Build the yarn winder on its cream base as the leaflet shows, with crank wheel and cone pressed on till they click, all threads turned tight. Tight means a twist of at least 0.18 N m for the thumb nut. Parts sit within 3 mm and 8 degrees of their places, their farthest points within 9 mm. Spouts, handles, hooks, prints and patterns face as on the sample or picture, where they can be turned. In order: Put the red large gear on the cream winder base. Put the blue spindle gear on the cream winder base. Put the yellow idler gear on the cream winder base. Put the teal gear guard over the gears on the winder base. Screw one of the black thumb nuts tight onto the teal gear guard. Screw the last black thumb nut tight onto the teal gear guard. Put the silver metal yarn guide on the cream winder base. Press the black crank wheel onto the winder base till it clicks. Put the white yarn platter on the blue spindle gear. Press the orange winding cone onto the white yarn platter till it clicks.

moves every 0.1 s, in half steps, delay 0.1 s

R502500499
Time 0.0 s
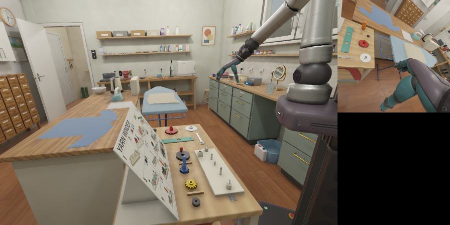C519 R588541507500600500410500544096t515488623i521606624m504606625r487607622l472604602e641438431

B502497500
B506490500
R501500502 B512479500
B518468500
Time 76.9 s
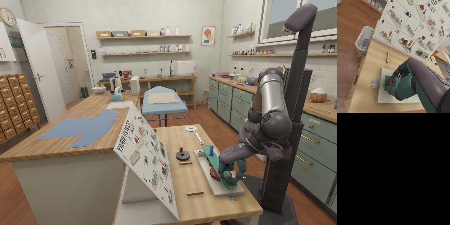C519 R546603364499600500403499524011t515528624i516564625m507545563r490543556l478542551e612530437

R539498528499492498500t500499500i500499500
R529498546499488498500t499497500i500501500
R503498554499486498500t497493500i500500499
R469498530499486498500t499495500
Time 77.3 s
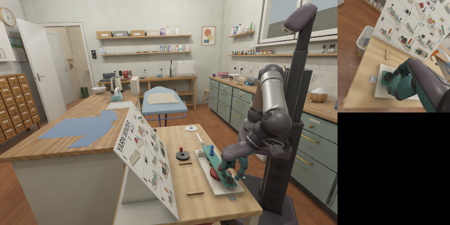C519 R549603368500600500402500520013t515528624i516566626m507545563r490543556l478542551e614526441

R445498497500486500500t500498500i500503500m500499503r500499502l500499501
R450500453500486500500m500499507r500497504l501497503
R467500422500486500500m500498508r500498507l501498505
R500498417500486500500m500500506r500500504l500499503
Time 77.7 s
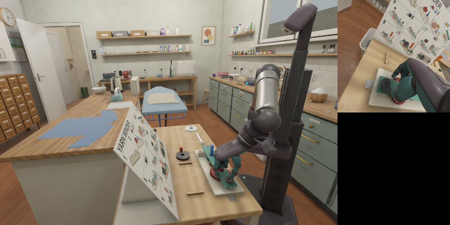C519 R543603367501600500401500513019t511522624i516569626m507544568r490541559l478540553e611526443

R528498421498486501500t509505501m500500502r500500504l500500502
R548498459498486501500t514512501m500500502l500500502
R558498508498488501500i499500500r500500502e521472525
R548496555498488501500t501502500m499500502r500500502
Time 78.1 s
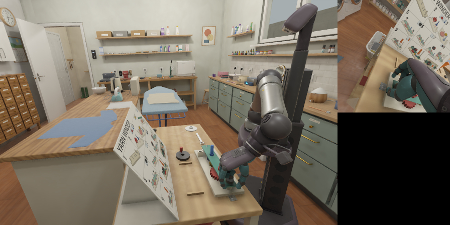C519 R546604357501600501400501505016t516525625i516569626m507543572r490540564l478539557e610531437

R526496584500486500500t498499500l501500502
R493498587500486500500m500501501
R467502582502488499500i499492499r500500501
R454500536500486500500i500489498m500500501l500500501
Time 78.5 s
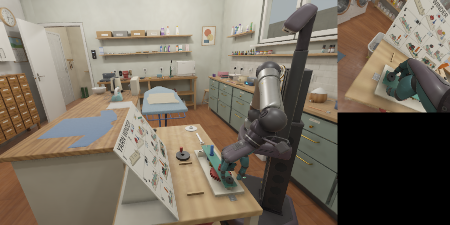C519 R549603368500600500400500498019t515525625i515574626m506543573r490541565l479539559e613523446

R445500488500486500500i500496499
R461502444500486500500i500499500
R485500418500488500500i500501501
R519498417500486500500i500501500
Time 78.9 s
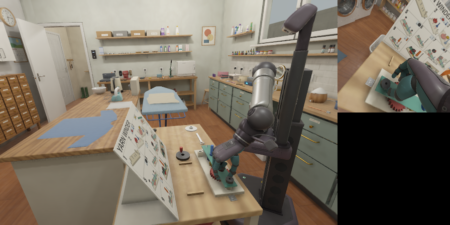C519 R542604367500600501400500490018t511522625i515568625m506543574r490541566l479539559e609523448

R547498429498486501500t509505500
R558498469498486501500t515512500
R556498521500488500500t506507499
R535496565500488500500t501501499
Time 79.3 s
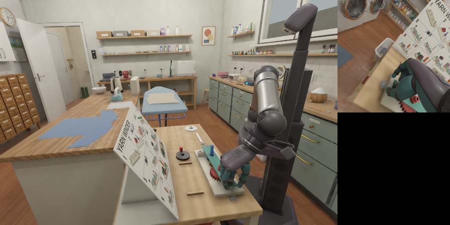C519 R548604357500600501401500483016t516525625i515568625m506543574r490541566l479539559e609527442

R507496588500486500500t498499500
R472500583500486500500
R446502575502488499500
R444500528499488498500i498488499
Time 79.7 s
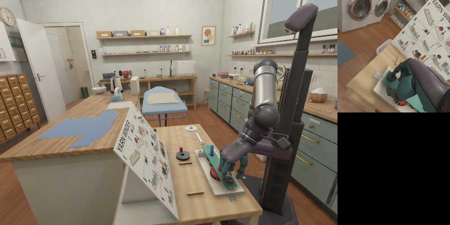C519 R548603368500600501403500475019t516525624i516575626m506543574r490541566l479539559e612520451

R449500476500488500500
R474500436500486500500i500499500
R505500416500486500500
R537498425500486500500i500501500
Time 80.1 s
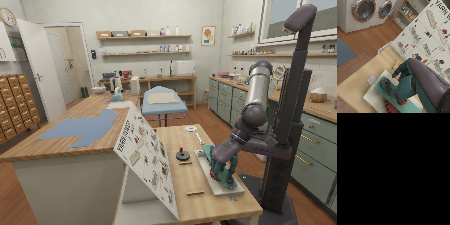C519 R541604366501600501405501469018t511522624i515568625m506543574r490541566l479539559e607522451

R562498439498486501500t508505500
R563498482498486501500t514512500
R550500531498488501500t506507499
R521496571498488501500t501502500
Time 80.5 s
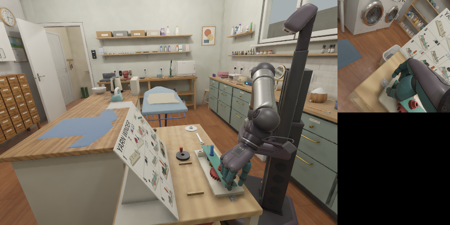C519 R549604358500600501408501461016t516525624i515569625m506543574r490541566l479539559e608524447

R488496588500486500500t498499500
R455498574500486500500
R430502563502488499500i499494499
R440500516502488499500i499487498
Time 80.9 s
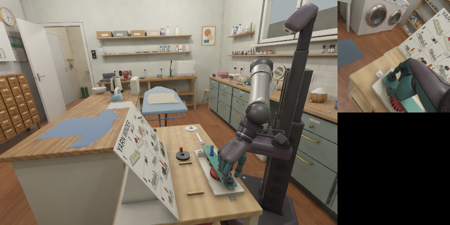C519 R547603368500600500411500454019t516525624i515575626m506543574r490541566l479539559e610519456

R455500466500488500500i500496499
R489500430500486500500
R523500420500486500500i500501500
R556498433500486500500
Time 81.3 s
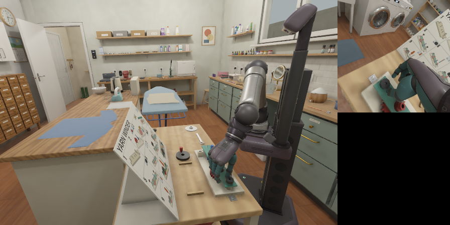C519 R541604365500600501414501449018t512523624i515568625m506543574r490541566l479539559e604521455

R575498454497486499500t508504500
R569496492497486499500t514511500
R544498539498488501500
R505496573498488501500t501502500
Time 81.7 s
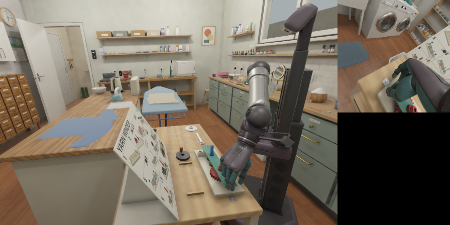C519 R550604358501600501419501442016t516525624i516569625m506543574r490541566l479539559e605522453

R471498582500486500500t498499500
R442500564500486500500
R420502546503488501500
R434502506502488499500i498488499
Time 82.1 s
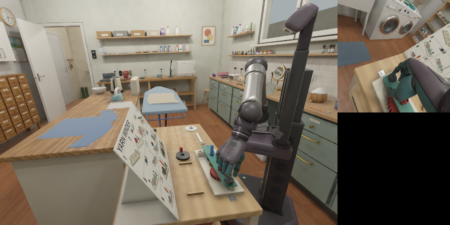C519 R546603368500600500423500436019t515525624i516576626m506543574r490541566l479539559e605518461

R463498457500488500500i499495500
R505500430500486500500i500499500
R540500426500486500500
R568498446500486500500
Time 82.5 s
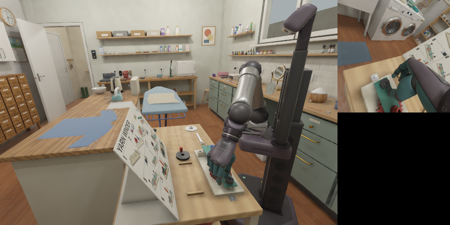C519 R541604364500600501428501431018t512523624i515568625m506543574r490541566l479539559e599522459

R582496471497486499500t508504500
R571496507497486499500t514510500
R534498547498488501500t508508500
R488498572500488500500t501502500
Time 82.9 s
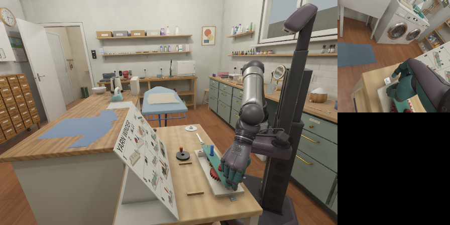C519 R551603359501600500433501426017t515524624i516568625m506543574r490541566l479539559e601521458

R453498574500486500500t498499500
R430500550500486500500
R415502528501488502500
R438502489502488499500i499489499
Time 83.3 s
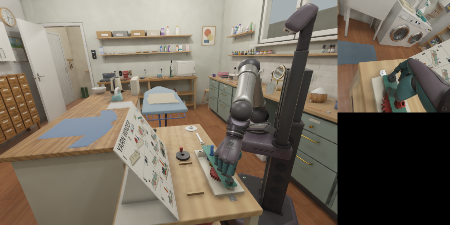C519 R545603368500600500439500420019t515525624i516575626m506543574r490541566l479539559e599519465

R475498450500486500500i499496500
R521498432500486500500i499499500
R558498436500486500500
R580498463500486500500
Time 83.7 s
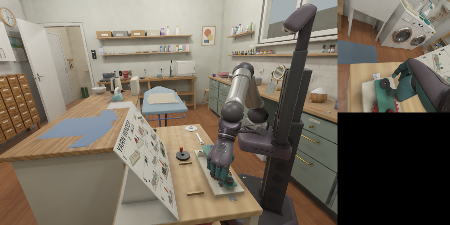C519 R541604362500600501445501416018t512523624i515568625m506543574r490541566l479539559e592524463

R589498485497488499500t507504501
R571498495497492499500t513510501
R538498506
R515498505500498500500t501502500
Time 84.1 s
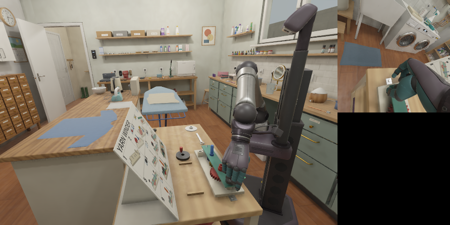C519 R553603359500600500450500413016t516525625i515569625m506543574r490541566l479539559e595522462

R506498503t499499500
hold
hold
R495498528500496500500
R486498552500492500500
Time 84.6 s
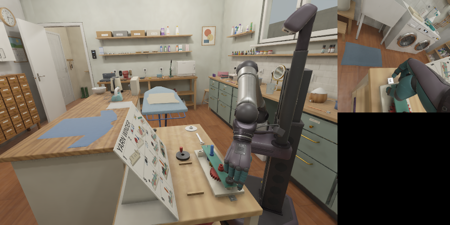C519 R554603360500600500451500413016t516525625i515569625m506543574r490541566l479539559e596522463

R459498565500488500500
R433500560500486500500
R419500531500486500500
R408502509501488502500
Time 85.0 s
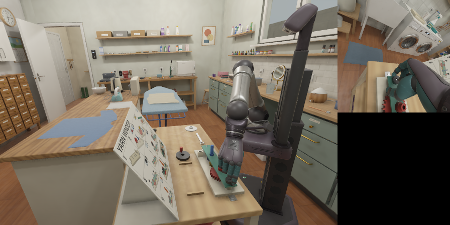C519 R549603366500600500457500410020t516525625i516576626m506543574r490541566l479539559e593521469

R441502478500488500500i499489499
R488498447498488501500i500496500e459540466
R537498439500486500500i500499500
R570498450500486500500
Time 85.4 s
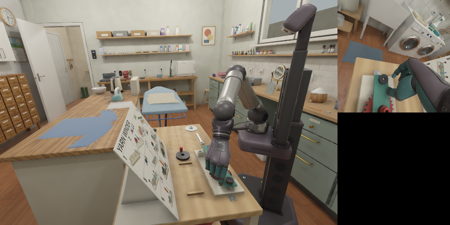C519 R539603365500600500462500407016t516525625i515568626m506543574r490541566l479539559e585527468

R586498480500486500500
R587498507500486500500t506504500
R560498535498486501500t511510499
R513498557498488501500
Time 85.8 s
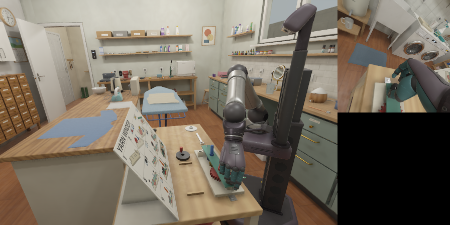C519 R551603361500600500470500404018t514522625i515568626m506543574r490541566l479539559e586526467

R461500560500488500500t501501500
R428498544499486498500t499499500
R416500511500486500500
R411502489500488500500
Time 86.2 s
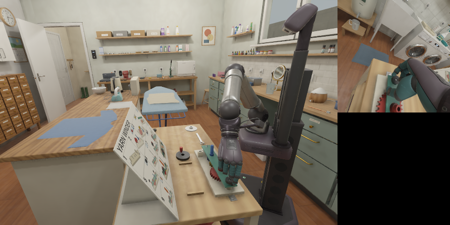C519 R548603367500600500478500402019t516525624i516576627m506543574r490541566l479539559e584526473

R449502464502488499500i499490498
R500498444500486500500i500496499
R550498448500486500500i500499500
R580498467501486502500
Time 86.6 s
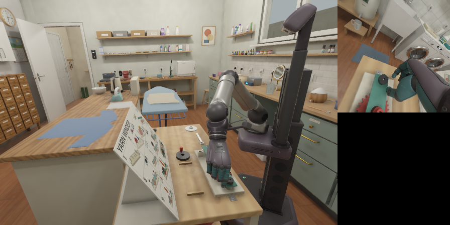C519 R540603362501600500485500401015t515525624i515568625m506543574r490541566l479539559e576533470

R589498502500486500500i500501500
R585498527500486500500
R549498545499486498500t512509500
R498500557500488500500
